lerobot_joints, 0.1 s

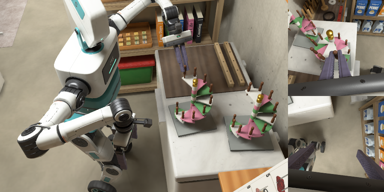R joints -6 112 28 114 -61 99 -147, 338 -380 254, 0 0 -100, 0 -100 0, 128. L joints 117 51 -93 114 -74 61 11, 475 78 288, 36 -52 -77, -82 -58 0, 11. Torso joints 360. Base. Camera 603 -910 1248, -21 62 -76, 96 26 -6
{"right_j1.pos": -6.4, "right_j2.pos": 111.8, "right_j3.pos": 28.2, "right_j4.pos": 113.9, "right_j5.pos": -61.2, "right_j6.pos": 99.1, "right_j7.pos": -147.0, "right_grip.pos": 100, "left_j1.pos": 117.1, "left_j2.pos": 51.1, "left_j3.pos": -92.6, "left_j4.pos": 113.9, "left_j5.pos": -73.6, "left_j6.pos": 60.9, "left_j7.pos": 10.9, "left_grip.pos": 9, "t1.pos": 359.9, "forward.pos": 0.0, "left.pos": 0.0, "turn_left.pos": 0.0}

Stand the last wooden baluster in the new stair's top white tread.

{"right_j1.pos": -6.4, "right_j2.pos": 111.8, "right_j3.pos": 28.2, "right_j4.pos": 113.9, "right_j5.pos": -61.2, "right_j6.pos": 99.1, "right_j7.pos": -147.0, "right_grip.pos": 100, "left_j1.pos": 116.5, "left_j2.pos": 51.3, "left_j3.pos": -92.9, "left_j4.pos": 114.5, "left_j5.pos": -74.3, "left_j6.pos": 60.3, "left_j7.pos": 11.1, "left_grip.pos": 7, "t1.pos": 359.9, "forward.pos": 0.0, "left.pos": 0.0, "turn_left.pos": 0.0}
